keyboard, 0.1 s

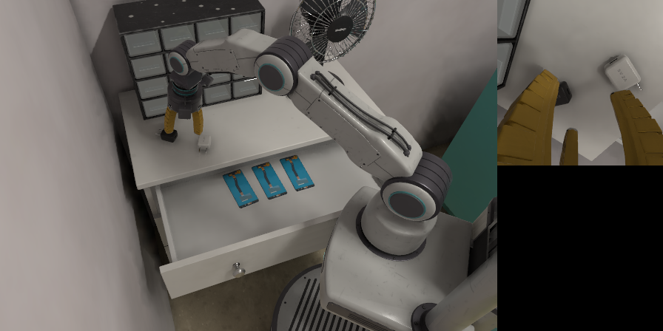R -181 728 765, -16 98 11, 89 20 -40, 68. Camera 959, 0 76 65, 100 -1 0

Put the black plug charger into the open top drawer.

> a12 f1 w2 i1 q2 j1 x1
